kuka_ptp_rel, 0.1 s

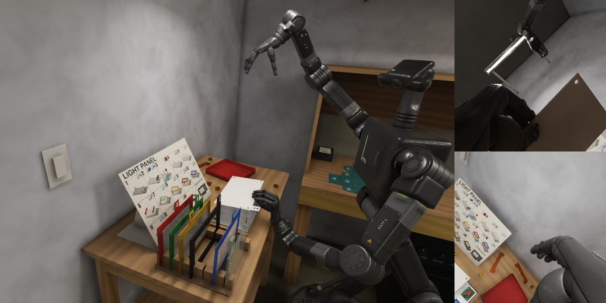R joints 130 20 -75 54 -97 104 -147, 519 -162 574, 0 0 -100, 100 0 0, 96, tips 15 -12 123, 21 106 124, 4 106 125, -13 107 122, -28 104 102. L joints 29 23 -71 75 -126 -75 138, 492 38 101, 93 -27 24, 28 12 -95, 0, tips 15 -42 123, 21 -55 126, 4 -51 125, -12 -48 120, -27 -49 109. Torso joints 359. Base. Camera 531 960 656, 9 -92 -37, -99 -12 6

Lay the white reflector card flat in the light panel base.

L: PTP_REL {A1 0.32, A2 0.45, A3 -0.60, A4 -0.67, A5 -0.66, A6 0.70, A7 -0.38}
